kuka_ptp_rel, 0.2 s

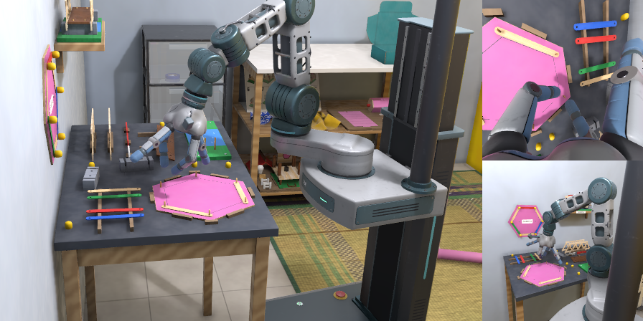R joints 43 -64 -1 124 9 38 77, 552 -27 861, 33 0 -94, 42 -89 15, 19, tips 0 -19 157, 124 0 139, 0 19 158, -124 0 139. Torso joints 462. Camera 903 1321 1442, -34 -86 -38, -93 35 4

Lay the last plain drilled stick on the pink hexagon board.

PTP_REL {A1 -1.20, A2 3.62, A3 3.53, A4 -3.95, A5 -0.40, A6 0.17, A7 5.31}
GRIP(19.1)
